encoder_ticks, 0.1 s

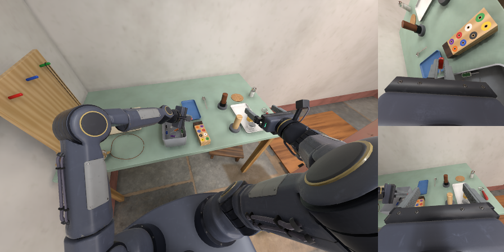R joints 68 -25 0 134 88 52 57, 330 -435 325, 95 -13 -30, -15 -99 -3, 110. L joints -24 59 9 81 20 12 49, 554 -203 125, 32 -67 -67, -57 43 -70, 13. Torso joints 479. Camera 45 -26 708, 60 -21 -77, -32 -95 0
2821,1769,2049,3576,3051,2644,2693,110,1769,2720,2153,2975,2280,2185,2606,13,479

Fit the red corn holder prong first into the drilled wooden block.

2821,1769,2049,3576,3051,2644,2693,110,1813,2731,2229,3022,2317,2070,2612,0,479
